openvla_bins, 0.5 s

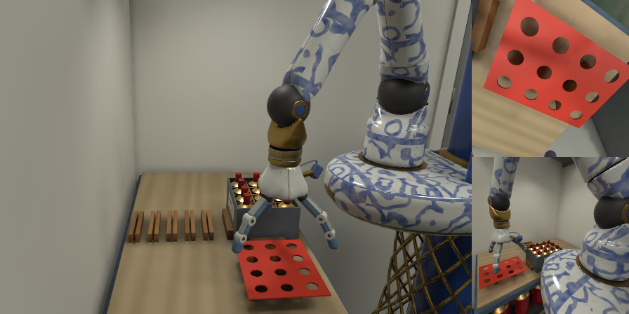R 82 151 767, -4 95 31, 13 31 -94, 142, tips 0 -103 132, 88 51 134, -87 50 134. Base. Camera 485, 4 -95 -31

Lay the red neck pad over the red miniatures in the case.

126 166 140 128 128 128 255 128 129 129 127 128 128 128 128 129 128 128 128
